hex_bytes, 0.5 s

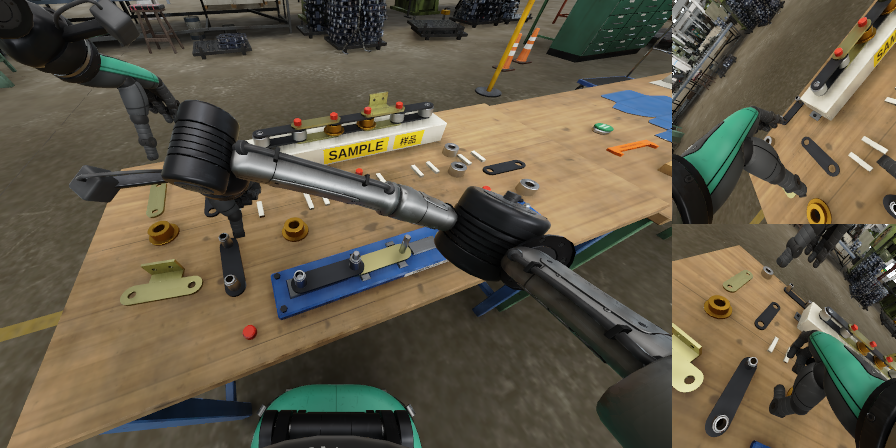R -179 307 268, -4 100 -1, -37 0 93, 30, tips 16 16 107, 16 78 108, 6 44 74, -9 40 66, -22 39 59. L -307 210 387, -1 100 1, 0 1 -100, 96, tips 15 12 123, 21 -106 124, 4 -106 125, -13 -107 122, -28 -104 102. Base. Head 0 40. Camera 391, 0 77 64, 100 0 0

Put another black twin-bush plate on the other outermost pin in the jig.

83F7C28278027F1558B148008008008008008008008008008008008008008008005A68066D9800800800000800800800800800800800800800800800800800800800800800800800800
